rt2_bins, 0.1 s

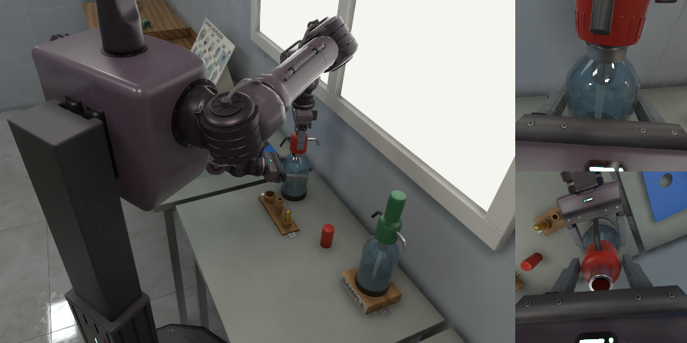R 586 -94 222, -1 0 -100, 80 60 -1, 64. L 593 -101 103, 70 -68 -21, -70 -72 -1, 87. Base. Camera -394 -595 927, 66 44 -61, 57 -82 2

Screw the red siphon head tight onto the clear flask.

0 128 128 128 128 128 128 157 128 128 128 128 128 128 88 128 128 128
